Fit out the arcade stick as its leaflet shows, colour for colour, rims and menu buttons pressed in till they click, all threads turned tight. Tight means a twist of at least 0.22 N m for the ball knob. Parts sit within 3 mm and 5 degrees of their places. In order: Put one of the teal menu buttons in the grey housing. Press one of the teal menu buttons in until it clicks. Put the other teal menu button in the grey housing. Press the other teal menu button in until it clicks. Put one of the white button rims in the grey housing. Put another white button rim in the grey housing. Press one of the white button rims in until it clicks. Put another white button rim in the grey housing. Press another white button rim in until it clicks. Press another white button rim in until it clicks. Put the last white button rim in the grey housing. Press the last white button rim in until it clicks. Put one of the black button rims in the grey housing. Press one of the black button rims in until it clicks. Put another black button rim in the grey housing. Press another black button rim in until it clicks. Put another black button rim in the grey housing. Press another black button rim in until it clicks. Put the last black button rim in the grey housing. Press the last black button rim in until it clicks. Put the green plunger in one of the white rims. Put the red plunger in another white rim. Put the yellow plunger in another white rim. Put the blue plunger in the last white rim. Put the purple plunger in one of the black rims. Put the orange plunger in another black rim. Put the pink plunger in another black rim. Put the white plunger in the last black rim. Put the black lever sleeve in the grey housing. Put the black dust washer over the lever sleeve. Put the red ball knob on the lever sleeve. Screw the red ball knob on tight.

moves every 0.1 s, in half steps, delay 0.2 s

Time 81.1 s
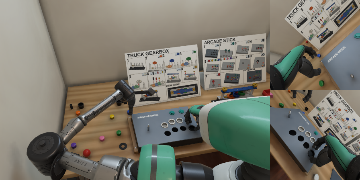C539 R565680405497600504450495586023t515527624i524566625m507565625r490541566l479539560e657616354 L493668423500600501499501400048t515485624i524422626m506422625r491460566l479461560e437626333

R500502500t500499500i500498500m500498500r499500500l500499500
R500502498t500502501
R500504498t500501501i500497501m500498501r500500501
R500506500t500503500
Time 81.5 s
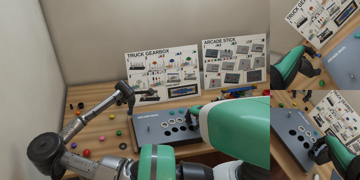C539 R565681405497600504450495586018t515530624i524563625m506562625r490540566l478539560e657616354 L493668423500600501499501400048t515485624i524422626m506422625r491460566l479461560e437626333

R500510500t501510497i499495498m500495498r500500499l501501499
R500514500t500501500i500499500m500499500r500499500l500501500
R500518500t500504499i500498499m500498499
R500524500500500500500t501506499i500497500m500499500r500500498l500500499
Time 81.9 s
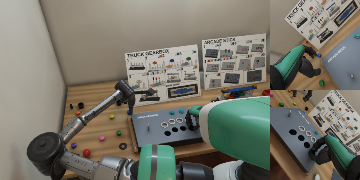C539 R565682405497600504450495586014t515531624i523560625m506559624r490540566l479539559e657617354 L493667423500600501499501400048t515485624i524422626m506422625r491460566l479461560e437626333

Ri500497499l501500497e496504503
Rt502507498r500500497
Rt502508498i499496499m500498499r500500497l500500498
Rt502509498l500500498
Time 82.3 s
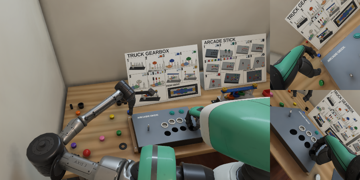C539 R565682405497600505450494586013t514531624i524560625m506558624r490540563l479539557e657616354 L493667423500600501499501400048t515485624i524422626m506422625r491460566l479461560e437626333

Rt502511498i499495499m500498499r500501497l500500498
Rt503512497m500498499l501501498
R502520502i499495498 L497502508
R501502504t502506499i500499499m500504501r500500501l501500500 L491510523498498500500
